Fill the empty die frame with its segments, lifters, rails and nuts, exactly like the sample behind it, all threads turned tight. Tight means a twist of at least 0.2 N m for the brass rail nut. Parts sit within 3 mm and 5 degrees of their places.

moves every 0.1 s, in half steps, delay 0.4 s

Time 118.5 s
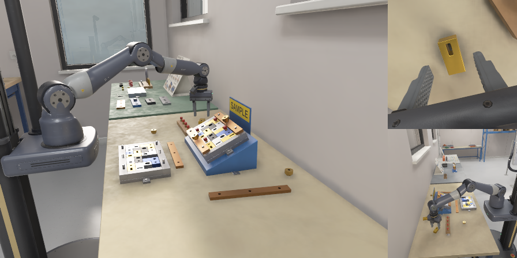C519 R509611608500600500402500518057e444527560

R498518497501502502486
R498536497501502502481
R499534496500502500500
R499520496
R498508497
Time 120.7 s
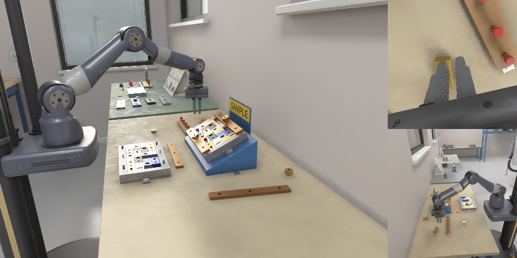C519 R502603595500600500400500495008e439511553

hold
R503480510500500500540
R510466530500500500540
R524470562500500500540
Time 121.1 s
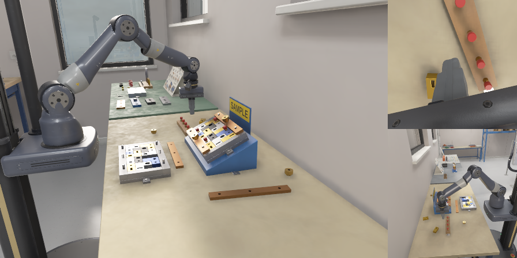C519 R497601586500600500401500484000e434501547

R536480588500500500540
R535490591500500500540
R530496577502500499540
R522500556502500499540
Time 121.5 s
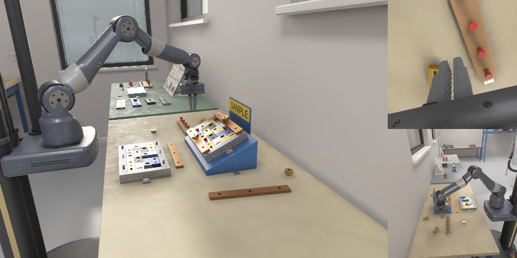C519 R499597591500600500401500484011e434502548

R515500536502500499540
R506498518500500500540
R501498504500500500539
hold
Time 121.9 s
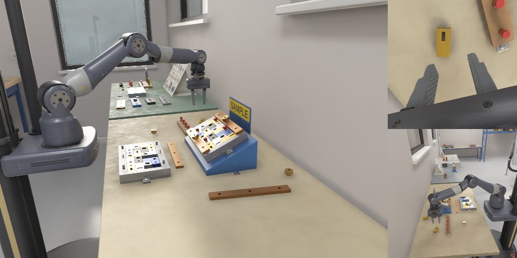C519 R506595610500600500401500484047e440518558

hold
hold
R505504476500510500461
R510516460500522500500
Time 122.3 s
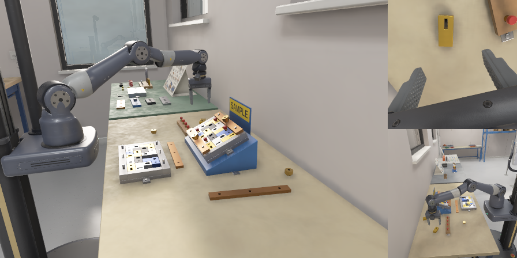C519 R508595614500600500401500484083e442525562

R510542463502530499500
R504564479502532499500
R501560492500530500500
R499542496500526500500
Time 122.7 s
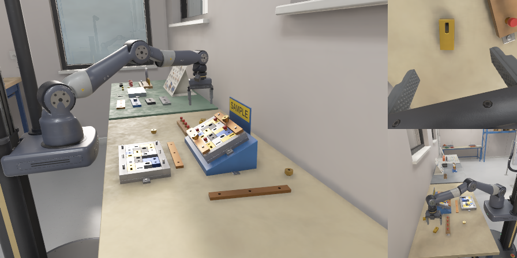C519 R509597611500600500401500489094e442525561

R499520496500516500500
hold
hold
hold
